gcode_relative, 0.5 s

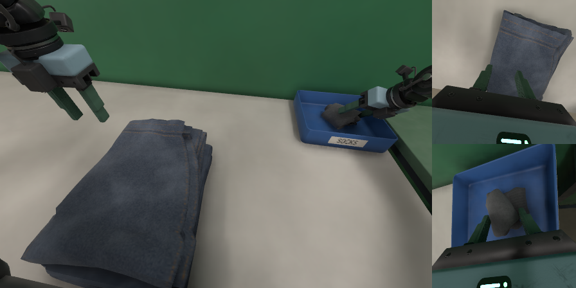R 785 -349 880, 54 31 -78, 17 -95 -26, 61. L 462 314 1019, 8 -2 -100, 3 -100 2, 50. Base. Head 10 45. Camera 221 14 1223, 70 12 -71, 17 -98 0

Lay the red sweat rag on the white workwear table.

T1 G91 G1 X-0.9 Y-23.6 Z6.2 A-8.1 B0.7 C-5.2 S62.3
